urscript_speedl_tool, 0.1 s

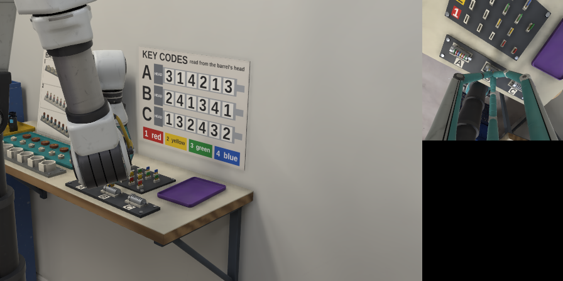R -241 475 1231, 0 100 0, 78 0 -63, 0, tips 0 -6 199, 5 4 198, -5 4 199. Camera 524, 1 28 96, 100 -3 0

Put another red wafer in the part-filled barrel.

speedl(in_tool([0.003, 0.007, 0.009, 0.00, 0.00, 0.00]), a=5)
rq_move(255)
set_thumb([0.000, 0.000, 0.000])
set_index([0.000, 0.000, 0.000])
set_middle([0.000, 0.000, 0.000])
